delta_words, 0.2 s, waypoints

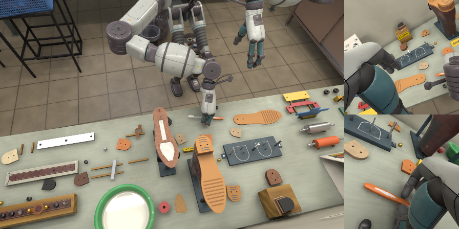R 202 909 518, -2 100 -7, -14 -7 -99, 6, tips 24 39 133, 27 77 135, 8 54 93. L 329 616 678, 0 100 0, -31 0 95, 119, tips 22 14 152, 30 -130 154, 6 -130 154. Base. Camera 909, 3 86 51, 100 -3 0

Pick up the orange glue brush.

R right 0 close 4t500502500i500495500m500500500 L right 0
